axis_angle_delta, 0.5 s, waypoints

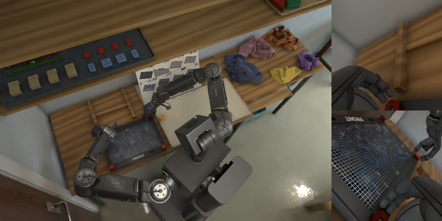R 455 -90 52, 0 -2 -100, 24 97 -2, 35, tips 13 16 105, 20 63 105, 5 63 106, -8 34 55, -18 34 49. L 565 198 54, 0 -1 -100, -97 -23 1, 35, tips 12 -15 104, 20 -63 106, 5 -63 105, -8 -34 55, -18 -33 49. Base. Camera -42 341 1362, 31 -36 -88, -70 -71 4

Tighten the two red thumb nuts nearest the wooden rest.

right position: 0.0 0.1 0.1; rotation: 0.03 0.01 1.00 32.6; gripper: 3.5; thumb: 0.0 -0.1 0.0; middle: 0.0 0.0 0.0; ring: 0.0 0.0 0.0; little: 0.0 0.0 0.0
left position: 0.0 -0.1 0.0; rotation: 0.02 0.00 1.00 37.2; gripper: 3.5; thumb: 0.0 0.1 0.0; index: 0.0 0.0 0.0; middle: 0.0 0.0 0.0; ring: 0.0 0.0 0.0; little: 0.0 0.0 0.1
base: 0.0 0.0 0.0
